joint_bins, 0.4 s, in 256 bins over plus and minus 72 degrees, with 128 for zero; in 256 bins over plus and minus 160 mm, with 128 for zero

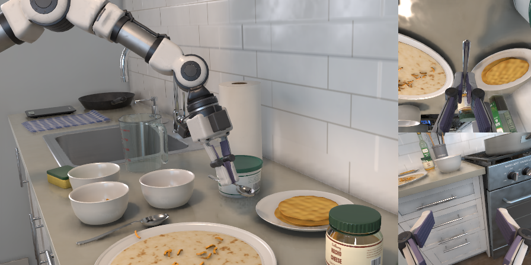R joints 108 39 113 113 -78 -3, 571 -315 923, 85 52 -9, 50 -85 -16, 96. L joints 124 20 67 6 -38 122, 734 401 1008, 36 -14 -92, 56 82 9, 5. Torso joints 678. Camera 997 -434 1313, -35 91 -23, 94 35 -5

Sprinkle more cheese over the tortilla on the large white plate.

128 128 128 128 128 128 255 120 132 128 143 133 119 15 128
